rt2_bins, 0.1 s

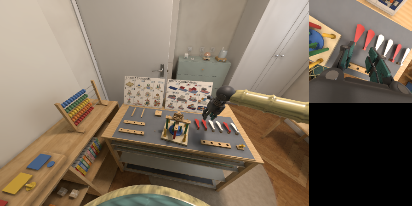R 746 -197 174, 22 6 -97, 25 -97 -1, 42. Base. Camera 133 24 701, 76 22 -61, 28 -96 0

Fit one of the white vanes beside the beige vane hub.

0 134 114 117 129 124 123 160 128 128 128
